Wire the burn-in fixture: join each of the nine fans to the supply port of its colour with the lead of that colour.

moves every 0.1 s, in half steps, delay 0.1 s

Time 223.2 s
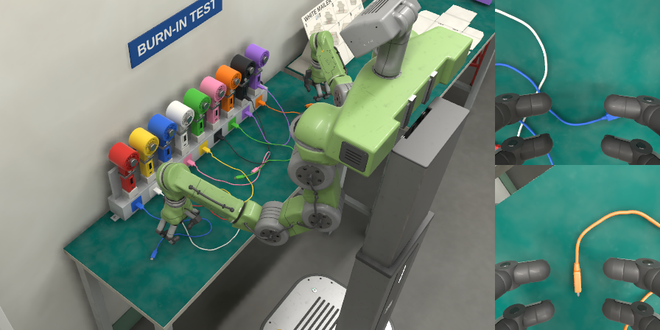C547 R582873694503600501539500408038t518472631i518527631m482527630r482473630e599812618 L462860511500600500439500421038t518527631i518473631m482473630r482527630e532822492

hold
R499496496
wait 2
R502504498504500501500t500501500i500499500m500499500r500501500
R503512495509502502500t500507500i500493500m500493500r500507500
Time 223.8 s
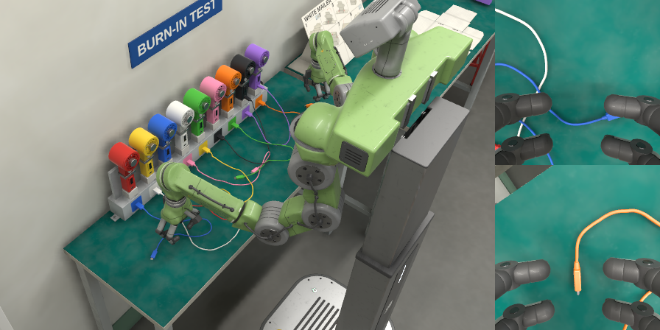C547 R582873694503600502539501408038t518472631i518527631m482527630r482473630e599813617 L461860511500600500439500421038t518527631i518473631m482473630r482527630e532822492

R504518491515506505500t500512499i500488500m500488500r500512500
R504522491522506506500i500488500m500488500r500512500
R502524491522506506500t500508500i500495500m500495500r500505500
R502524491517504505500i500496500m500495500r500504500
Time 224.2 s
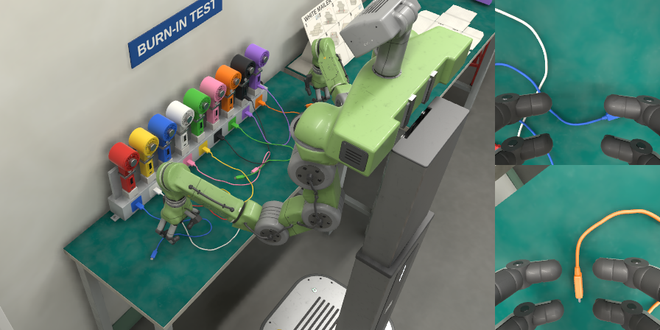C547 R583878693500599514536513408016t518484630i518516631m482516631r482484631e601820608 L462860511500600500439500421038t518527631i518473631m482473630r482527630e532822492

R501518494511502502500t500496500i500496499m500496499r500503499
R501516496504502501500t500497500i500498500m500498500r500502500
R501518496t500499500
R501522496t500504498i500497498m500497498r500503498
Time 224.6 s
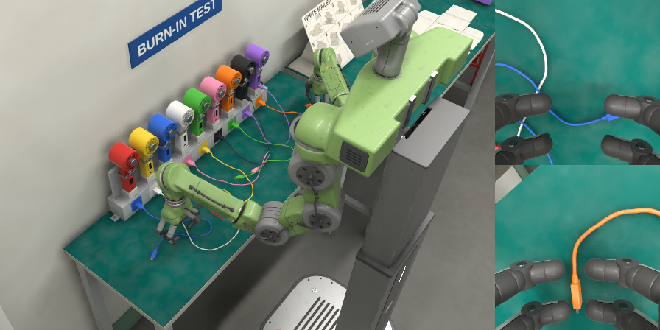C547 R583881693499598520534519408014t518483631i518513630m482513630r482486630e602822605 L461860511500600500439500421038t518527631i518473631m482473630r482527630e532822492

R502518498t500503500i500500501m500500501r500501500
R500512500t500502499i500498499m500498499r500502499
R500506502t500503499i500495498m500495498r500505498
R499504504t500501500i500501500m500501500r500499501
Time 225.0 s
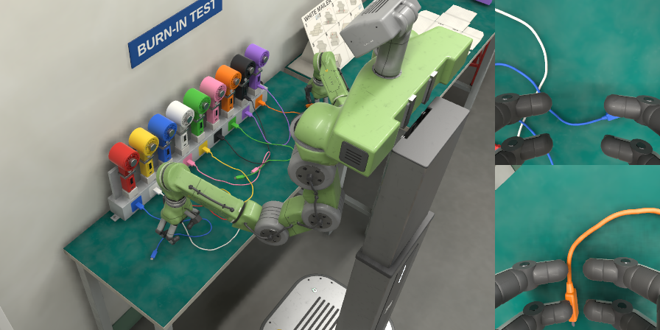C547 R583885693498598520534519408009t518486630i518512630m482512630r482489629e602823605 L461860511500600500439500421038t518527631i518473631m482473630r482527630e532822492

R497504505m500502501r500497503
R497504505r500495504
Rt500500501r500494505
Rr500494505
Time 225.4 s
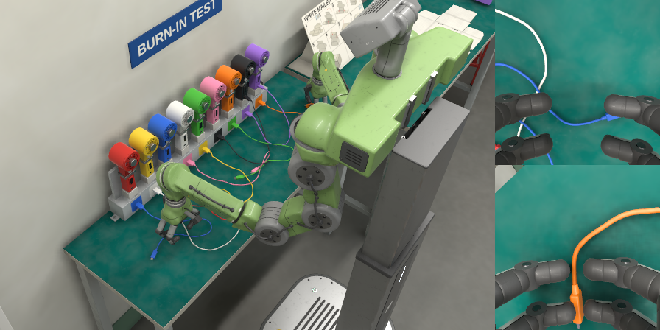C547 R582885694498598520534519408009t518487630i518512630m482512630r482490628e601822606 L461860511500600500439500421038t518527631i518473631m482473630r482527630e532822492

R500506500r500495505
R500506502
hold
R502500500r500502500
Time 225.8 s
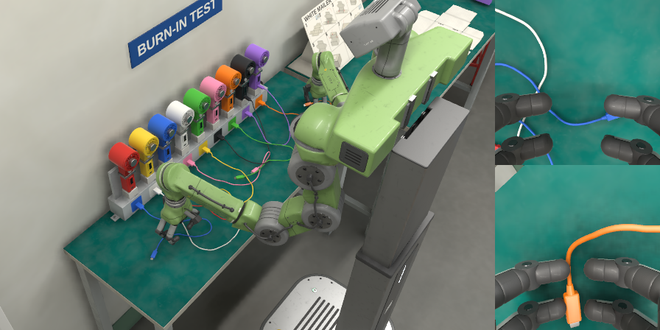C547 R582886694498598520534519408009t518487631i518513630m482513630r482483633e601822607 L461860511500600500439500421038t518527631i518473631m482473630r482527630e532822492

R500500500r500503499
R498500502r500503499
Rr500504498
hold
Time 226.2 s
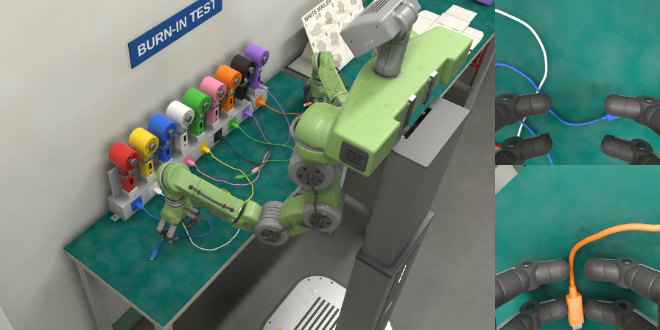C547 R582887695499598520534519408009t518487631i518513630m482513630r482485633e601822608 L462860511500600500439500421038t518527631i518473631m482473630r482527630e532822492

R500502500r500503498
R500504500
hold
Rr500502499
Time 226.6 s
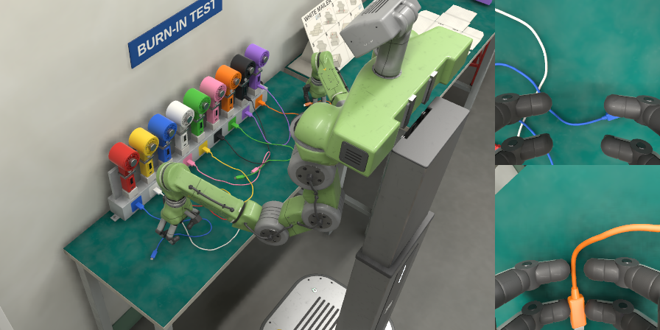C547 R581887696499598520534519408009t518487631i518513630m482513630r482486631e601821608 L461860511500600500439500421038t518527631i518473631m482473630r482527630e532822492

R500502500496500499500m500500501
R500502500493500497500
R500500500
R500500500496500499500r500502499
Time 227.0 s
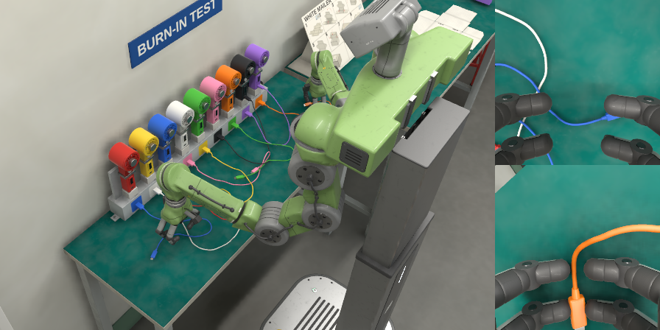C547 R581887696499599517534516407009t518487631i518513630m482513630r482487631e600820610 L461860511500600500439500421038t518527631i518473631m482473630r482527630e532822492

R500504500485500495500
R500504502476502490500
R500502500482502491500
R500502500493500495500
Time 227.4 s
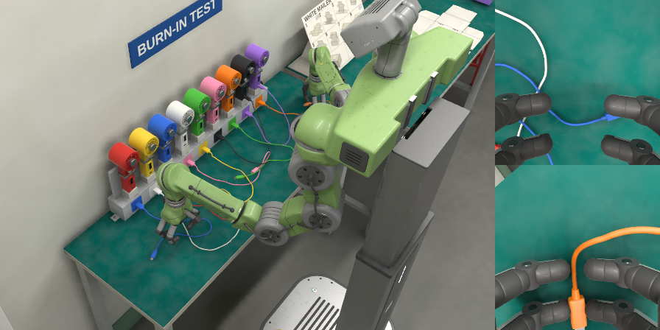C547 R581888696503600507534506406009t518487631i518513630m482513630r482487630e598815617 L462860511500600500439500421038t518527631i518473631m482473630r482527630e532822492

R500502498496500499500
R502502498496500499500
Rm500499502r500502500
hold
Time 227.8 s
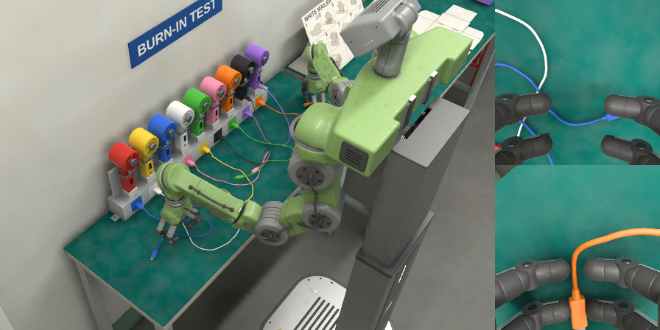C547 R581888696505600502534500406009t518487631i518513630m482514630r482487630e597812621 L462860511500600500439500421038t518527631i518473631m482473630r482527630e532822492

hold
R500504498
Rt500505500i500496500m500499500r500501500
Rr500501500
Ri500495500r500500499
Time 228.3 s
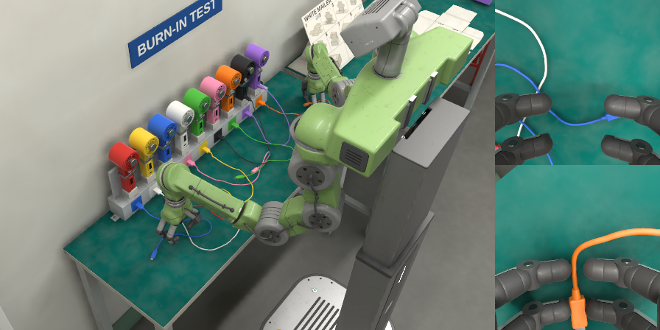C547 R581888696505600501534500406006t518490631i518511630m482513631r482487631e597812621 L462860511500600500439500421038t518527631i518473631m482473630r482527630e532822492

Rt500504500i500495500m500499500r500500501
Ri500495500r500500501
Rt500504499i500495500m500500501
Rt500505499i500494499
Rt500501499i500498499
Rt500503497i500495496m500496498r500504498
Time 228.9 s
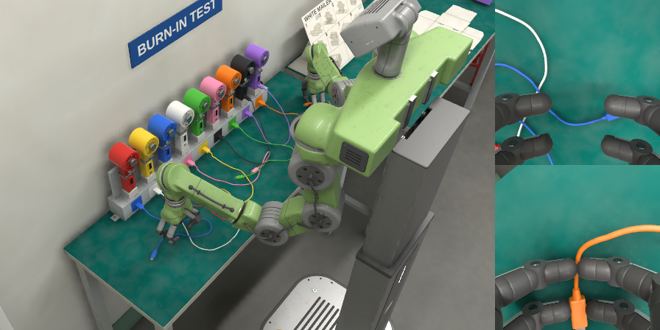C547 R581888696505600502534500406000t518493632i518507632m482514631r482487630e597812621 L461860511500600500439500421038t518527631i518473631m482473630r482527630e532822492

Rt500506495i500491494m500492496r500508496
Rt500508495i500488493m500489495r500510495
R501502496m500490496
R501502496
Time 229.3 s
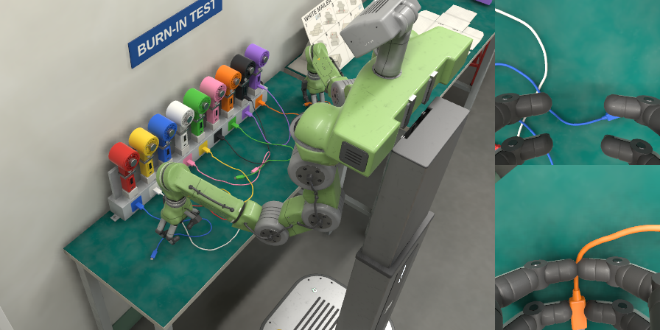C547 R581888696505600502534500406000t518493631i518507631m482512629r482488629e597812621 L461860511500600500439500421038t518527631i518473631m482473630r482527630e532822492

R501504496
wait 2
R501498496t500512491i500481487m500484490r500517490
R501488496t501519484i500472476m500474481r500527481
R499464496t501522480i500468469m500470475r500531474
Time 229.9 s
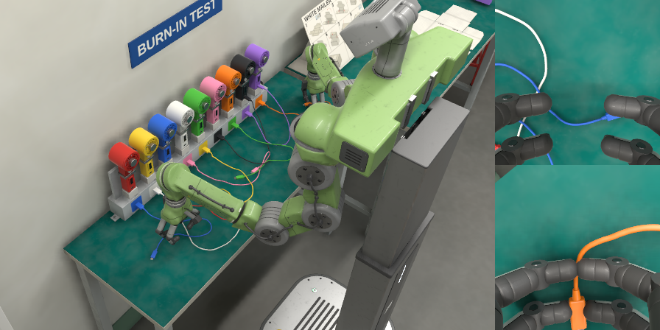C547 R581888696505600501533500406000t518494631i518506631m482512629r482488629e597812621 L461860511500600500439500421038t518527631i518473631m482473630r482527630e532822492

R495438493500504500500
R482418473500514502500i500469471m500469475r500530476
R466414452499526506500
R449434426498534509500
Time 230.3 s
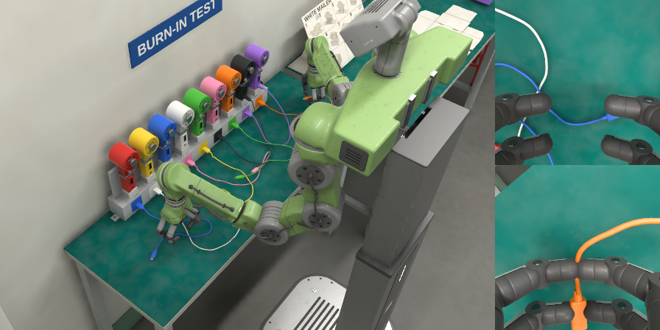C547 R580877694504600502529500404000t519495630i518505630m482512629r482490628e597813618 L462860512500600500439500421038t518527631i518473631m482473630r482527630e532822492

R438460412496538509500
R433478405496542509500e490532441
R430484404496546511500e492534438
R430486404498548511500e496532438
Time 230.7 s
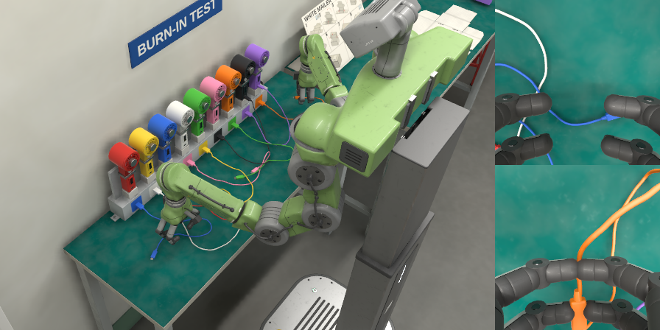C547 R567867677498600500503501400000t519495630i518505630m482512629r482490628e596818606 L461860511500600500439500421038t518527631i518473631m482473630r482527630e532822492

R432486403498548511500
R432486403500546512500
R430486402500546512500
R426488404500544510500
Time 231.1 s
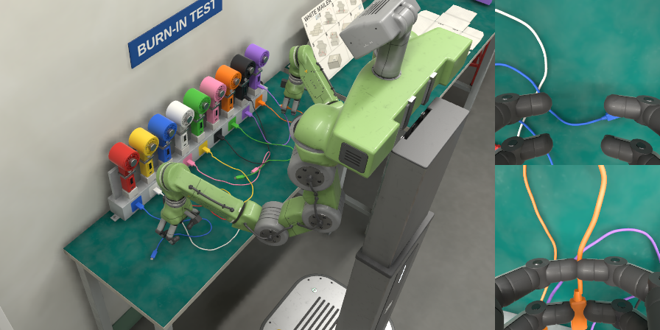C547 R550864655490599504465500406000t519495630i518505630m482512629r482490628e596826589 L461860511500600500439500421038t518527631i518473631m482473630r482527630e532823492

R420490414502540510500
R406494437502536510500
R395500462502532508500
R396504492501520504500
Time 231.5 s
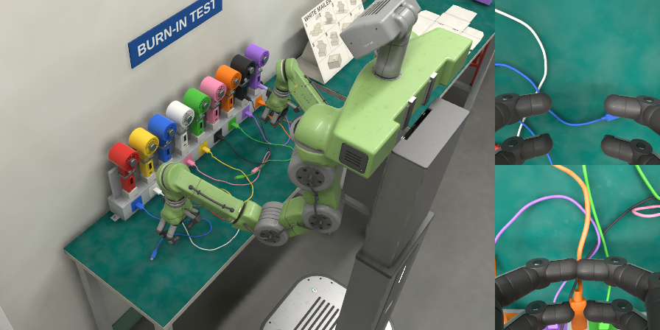C547 R534862640486599508442499418000t519495630i518505630m482512629r482490628e594828584 L461860511500600500439500421038t518527631i518473631m482473630r482527630e532823492

R409506514
R437502521
R465500517501500504500
R488500511
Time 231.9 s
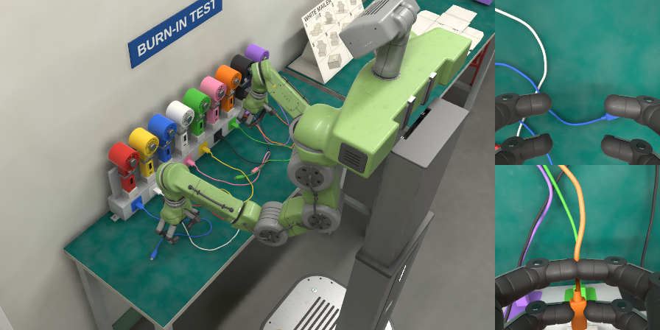C547 R515863641486599510435498424000t519495630i518505630m482512629r482490628e582825589 L461860511500600500439500421038t518527631i518473631m482473630r482527630e532823492

hold
hold
R502498500
hold
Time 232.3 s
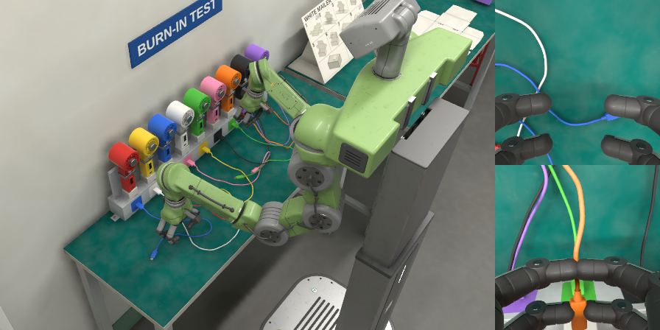C547 R514864642484598510435498424000t519495630i518505630m482512629r482490628e581824590 L462860511500600500439500421038t518527631i518473631m482473630r482527630e532823492

hold
hold
R504500501
hold
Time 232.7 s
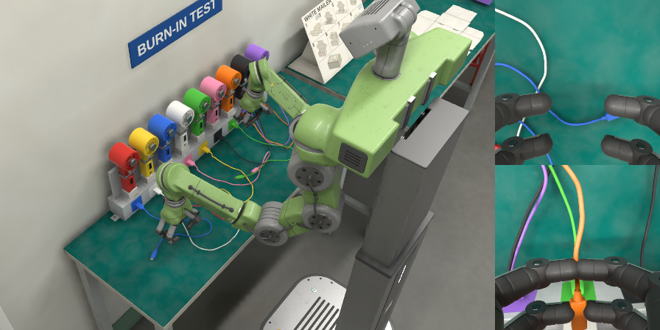C547 R513864642484598510435498424000t519495630i518505630m482512629r482490628e581824590 L461860511500600500439500421038t518527631i518473631m482473630r482527630e532823492

hold
hold
R488500511497494505500
R476500523494490509500
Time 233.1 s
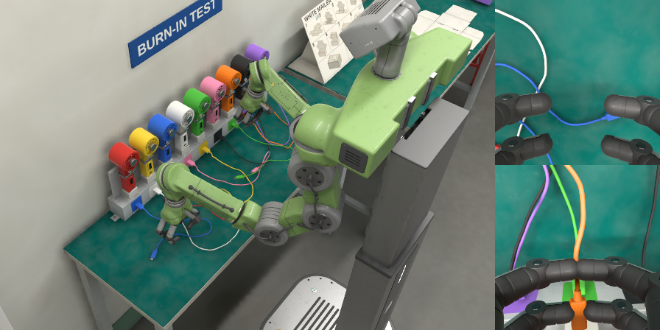C547 R513864643484598510436497424000t519495630i518505630m482512629r482490628e581824590 L461860511500600500439500421038t518527631i518473631m482473630r482527630e532823492

R470498526
R474500521
R479498516
R488498511
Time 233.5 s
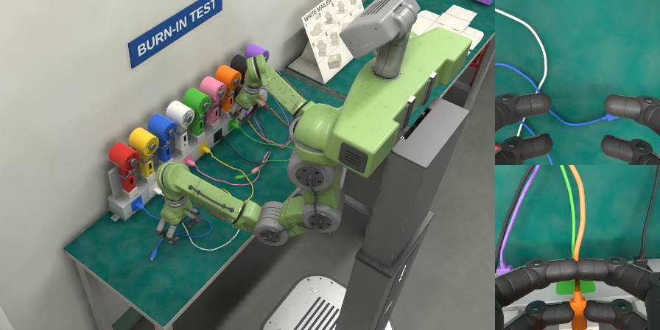C547 R507864648480598507439493421000t519495630i518505630m482512629r482490628e576821595 L461860511500600500439500421038t518527631i518473631m482473630r482527630e532823492

R493498505
R494496503
R498494502500500502500
R500492502
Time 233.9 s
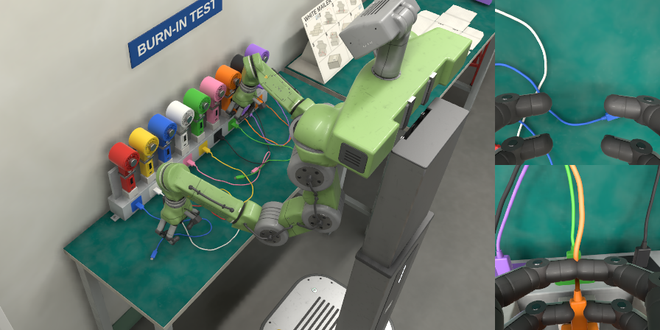C547 R506864649480598507439493421000t519495630i518505630m482512629r482490628e575820596 L461860511500600500439500421038t518527631i518473631m482473630r482527630e532823492

R500490502502500502500
R498488502
R494488503503500504500t499521482
R493488505503498506500
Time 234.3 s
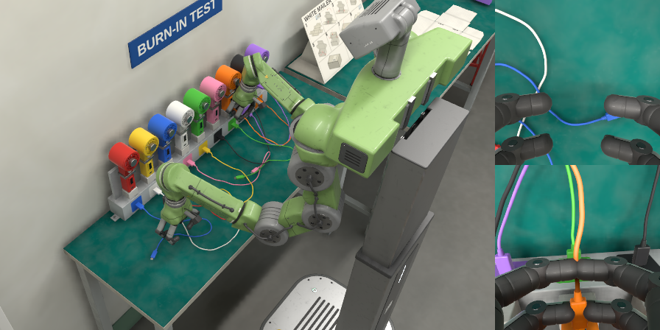C547 R505863649480598507439493421000t519495630i518505630m482512629r482490628e575820596 L461860511500600500439500421038t518527631i518473631m482473630r482527630e532823492

R491488508503498506500
R490488510
R486488511
R486488513
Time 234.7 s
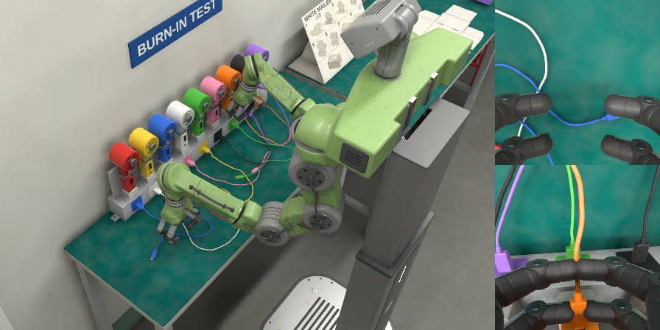C547 R505863650478597507439492421000t518495630i518505630m482512629r482490628e575820596 L462860511500600500439500421038t518527631i518473631m482473630r482527630e532823492

R484488513
R481490516
R483492516
R483492516502498502500
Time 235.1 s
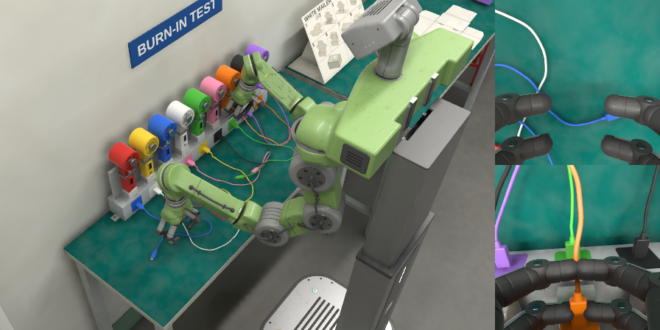C547 R503863651477597508439492421000t518495630i518505630m482511629r482490628e574819597 L462860511500600500439500421038t518527631i518473631m482473630r482527630e532823492

hold
hold
hold
R489492508t500518484i500473475m500473479r500527480 L502502530500498500500e499492506
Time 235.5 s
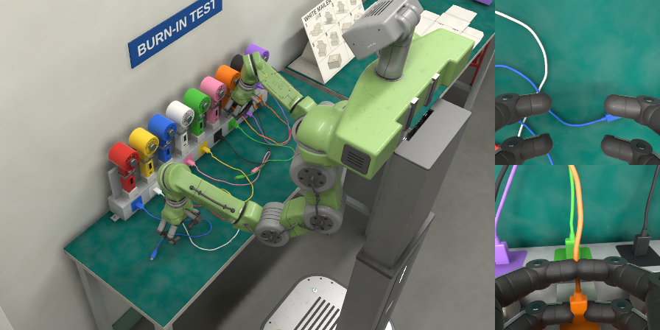C547 R503863651477597508440492420000t518495630i518505630m482511629r482490628e574819597 L462860511500600500439500421038t518527631i518473631m482473630r482527630e532823492

R495492505t500503494i500489489m500487491r500511492 L504502562500494500500e495488515
R498492502t500485500i500513499m500508500r500491501e496492503 L508500592498478498500e489484527
R502492500t500479502i500522501m500515502r500484502e498506500 L511502608498458498500e480488534
R502490500t500478504i500524502m500517502r500482503 L510508614500446498500e474496542
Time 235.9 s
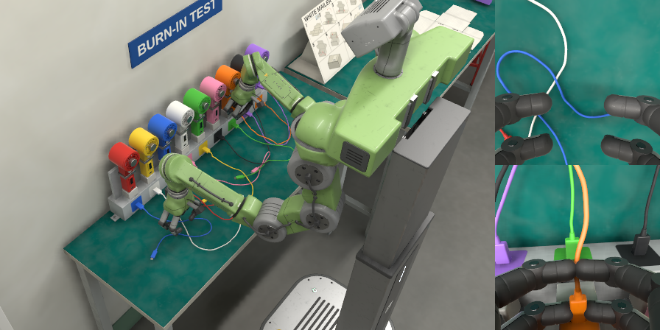C547 R503863651477597508440492420000t519491629i518506629m482512629r482488628e575819597 L463860522500600499445500416038t518527631i518473631m482473630r482527630e531820495

R504494497t500488502i500515502m500512502r500488502 L507518609502442498500
Rt500497500i500505500m500504500r500496500 L498530606502448498500
R504492497 L489544602502458498500
R506488497t500502499r500501500 L484548585502476498500
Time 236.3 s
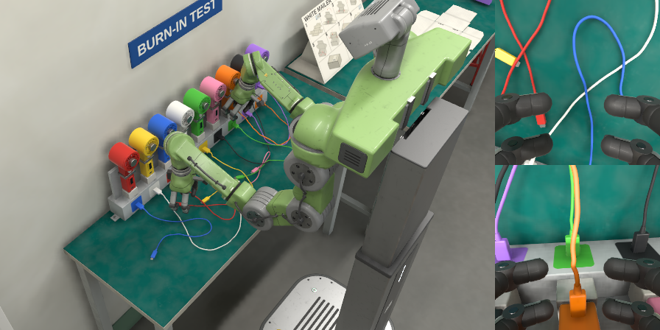C547 R503862651476597509440493420040t519471632i518528631m482528631r482472630e575820597 L463866549503600498485499401038t518527631i518473631m482473630r482527630e522821508

R509478494 L485542560502490500500
R523464481 L492524530
R541450468
R569458448499500496500
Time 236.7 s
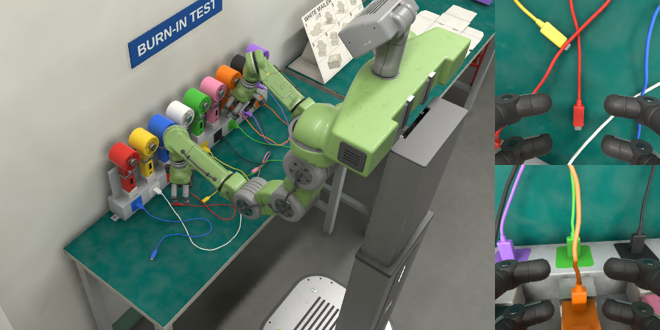C547 R506857649476597509440492420038t519473631i518527630m482527630r482473631e578822594 L461873560504600498492499400038t518527631i518473631m482473630r482527630e519821513

R592468437497500493500
R610486446496500489500
R618500467493500483500
R622516497492500479500e552484476 Le498502502
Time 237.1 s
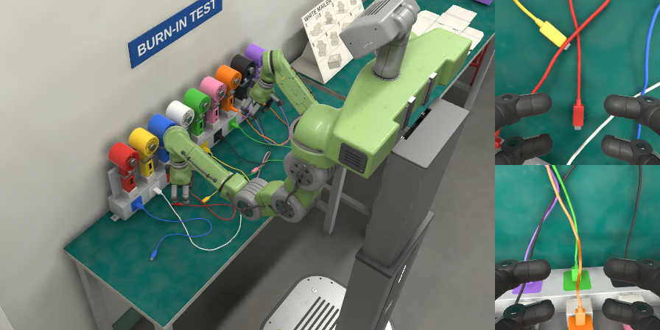C547 R523851639479597508440494420038t519473631i518527630m482527630r482473631e587825587 L461873560503600499492500400038t518527631i518473631m482473630r482527630e519821513

R620524521492500479500e548468483 Le498504502
R621530533492500479500
R617530536492500481500
R600526531495500485500
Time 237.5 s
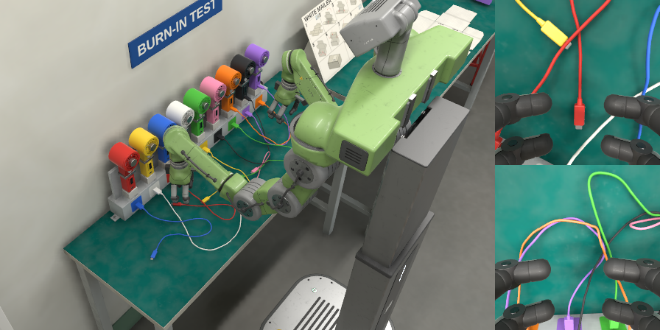C547 R548855641492600503439498421038t519473631i518527630m482527630r482473631e598822583 L461873560503600499492500400038t518527631i518473631m482473630r482527630e519822513

R576518524498500488500e518482497 Le502492498
R543510512
hold
hold
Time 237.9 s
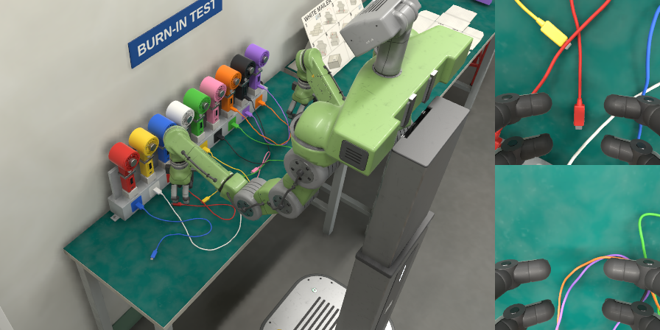C547 R564860646500600500439500421038t519473631i518527630m482527630r482473631e602819582 L461873560503600499492499400038t518527631i518473631m482473630r482527630e519821513

hold
R502498500500500500500
hold
R502498498 L499498496
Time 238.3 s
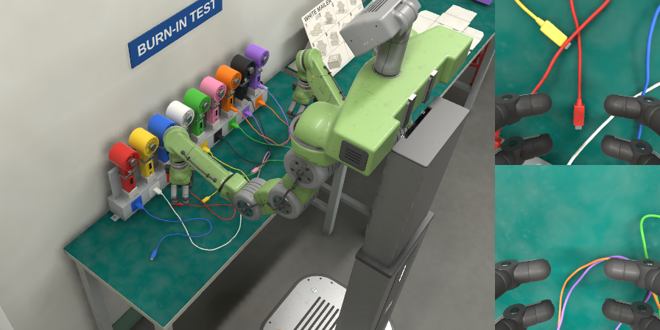C547 R565860646500600500439500421038t519473631i518527630m482527630r482473631e602819582 L461873560503600499492500400038t518527631i518473631m482473630r482527630e519821513

hold
hold
hold
L502510498t500496499i500505500m500505500r500495500
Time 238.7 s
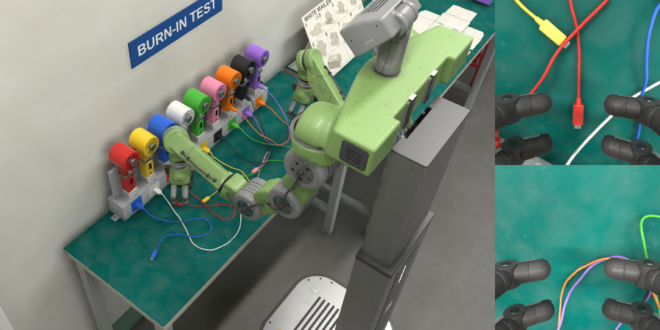C547 R565860646500600500439500421038t519473631i518527630m482527630r482473631e602819582 L460873560503600499492500400038t518527631i518473631m482473630r482527630e518821513

L502524498500500502500
L502538498t500496500i500505500m500505500r500495500
L502544498503502504500i500504500m500505500r500495500
L502540498t500498500i500503500
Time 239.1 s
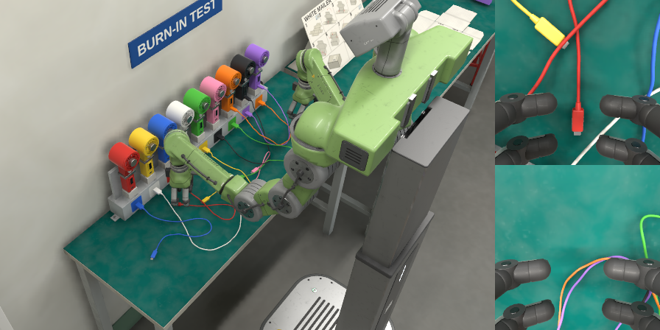C547 R565860646500600500439500421038t519473631i518527630m482527630r482473631e602819582 L460879560503600499492500400029t518523631i518478631m482478630r482522630e520823512

L504534497500500502500t500498500i500504500m500504500r500496500
L502528498t500497500
L502526498t500496500i500504500m500504500r500496500
L502516498t500496500
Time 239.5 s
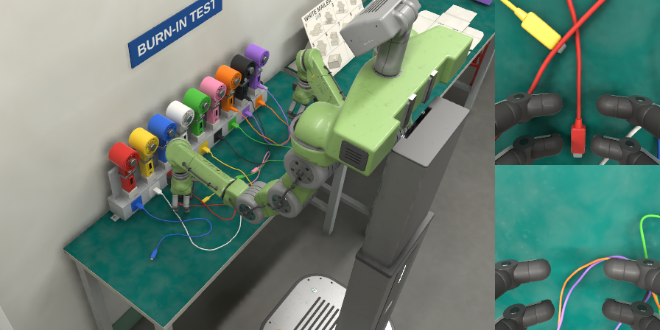C547 R565860646500600500439500421038t519473631i518527630m482527630r482473631e602819582 L461886559502600500492500400023t518520631i518482631m482482630r482518630e520824512

L502508498t500499500i500501500m500500501r500500501
L502504498t500499499i500504499m500503499r500497499
Lt500497498i500507497m500507497r500493497
Lt500494497i500510495m500510495r500490495
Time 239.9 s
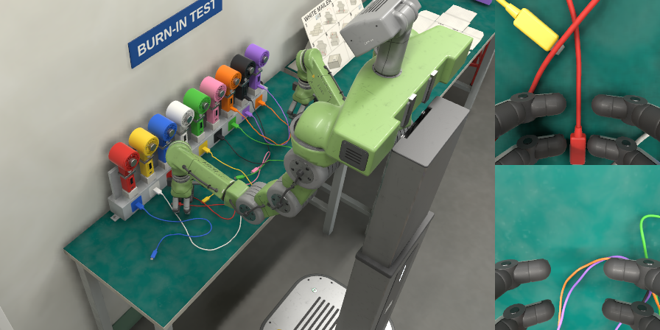C547 R565860646500600500439500421038t519473631i518527630m482527630r482473631e602819582 L461888559501600500492500400017t518517630i518485630m482484630r482515630e520824511

Lt500496499i500506498m500506498r500494498
Lt500496499i500506498m500508497r500492497
Lt500497499i500504499r500492497
Lt500497499i500504499m500509497r500491497
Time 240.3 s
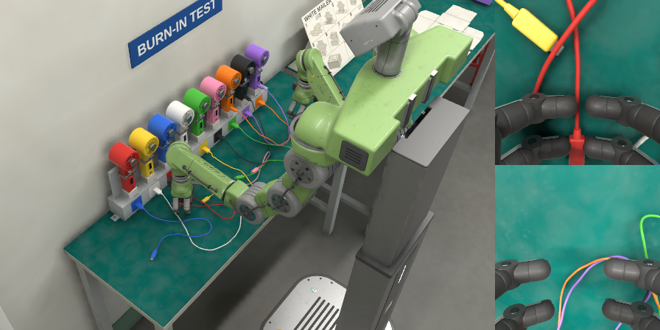C547 R565860646500600500439500421038t519473631i518527630m482527630r482473631e602819582 L461888559501600500492500400003t518512628i518493627m482488629r482512629e520824511

Lt500497499i500503499r500490496
Li500503499m500510496r500490496
Lt500497500i500503499r500489496
L500502498i500504499m500511496
hold
L502504498t500497498i500505498r500488495
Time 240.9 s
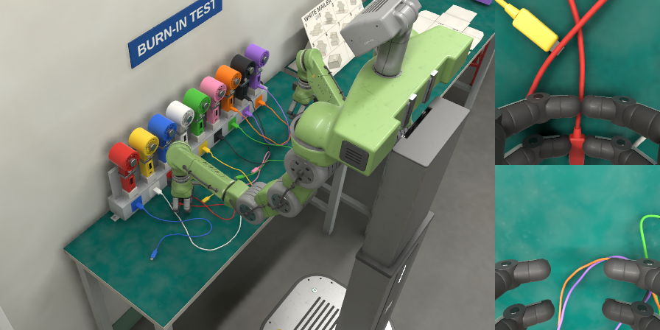C547 R565860646500600500439500421038t519473631i518527630m482527630r482473631e602819582 L461888559501600500492500400000t518509629i518495628m482488630r482512630e520824511

Lm500512495
Lt500496498
hold
L500504498t500494497i500508496m500515493r500484493
L502498498t500487491i500518487m500525483r500475483
L502488498t500480484i500527476m500533472r500466472
L507468495i500528475m500534470r500465470
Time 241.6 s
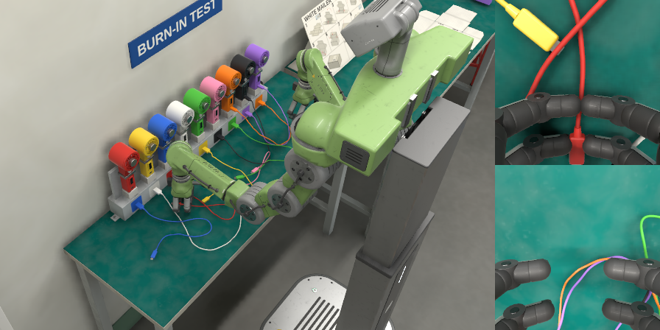C547 R565860646500600500439500421038t519473631i518527630m482527630r482473631e602819582 L461888559501600500492500400000t518509629i518495628m482488631r482512631e520824511

L512444487500504502500
L522420479501514506500t501480484m500535470
L525404471502528512500
L513408451503538516500
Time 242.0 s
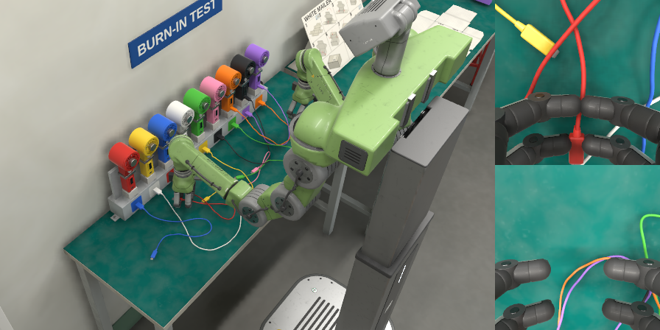C547 R565860646500600500439500421038t519473631i518527630m482527630r482473631e602819582 L463875556498600501485501401000t518508630i518495629m482488631r482512631e526825507

L494426430503542518500t500480483i500528474m500535469r500465469
L473456414505544517500
L452482410507544517500
L428498435507538517500t500479482i500529473m500536468r500464468
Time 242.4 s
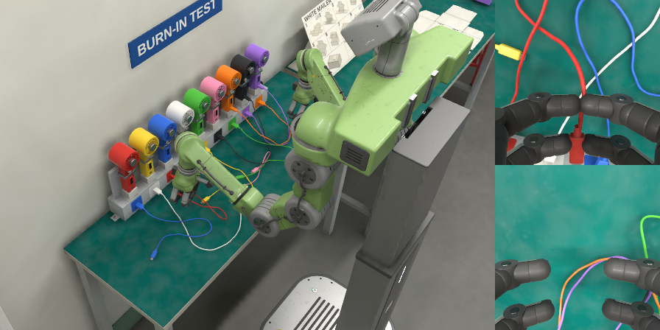C547 R565860646500600500439500421038t519473631i518527630m482527630r482473631e602819582 L462862544487599507459501409000t519508630i518495629m482488631r482512631e530826500

L412506468507532513500
L411506505503520507500
L422506528
L447504531
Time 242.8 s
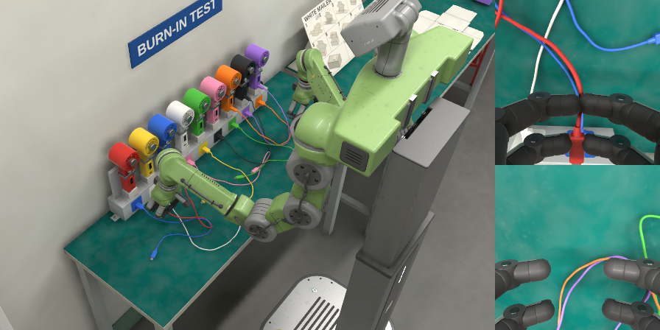C547 R565860646500600500439500421038t519473631i518527630m482527630r482473631e602819582 L443863538482597515438501421000t519508630i518495629m482488632r482512632e520824500

L472500522
L490498510
hold
hold
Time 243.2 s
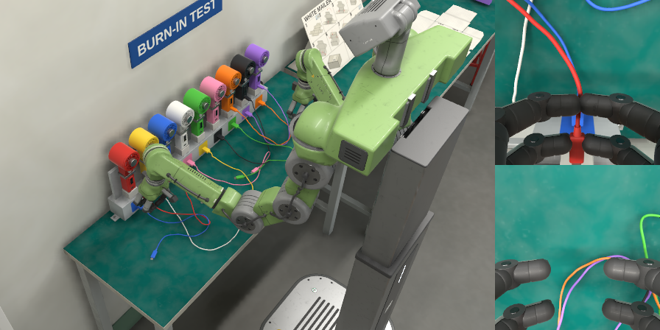C547 R565860646500600500439500421038t519473631i518527630m482527630r482473631e602819582 L437864542481597515439500421000t519508630i518495629m482488632r482512632e517823502

hold
L488498511
L473498520502498500500
L468496525
